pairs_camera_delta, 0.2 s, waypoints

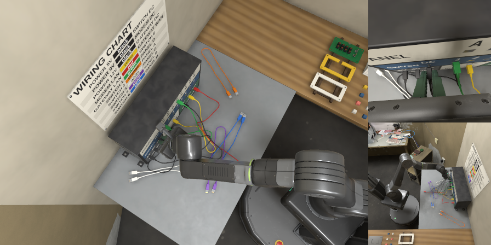R -82 70 1010, -44 -1 90, 53 -81 25, 9. Base. Camera 1878, -1 -30 -95

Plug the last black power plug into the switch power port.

position x=-7 y=-4 z=+1 rotation rx=+0.5 ry=-0.4 rz=+0.1 grip=-4 | base forward=+0 left=+0 turn_left=+0.0
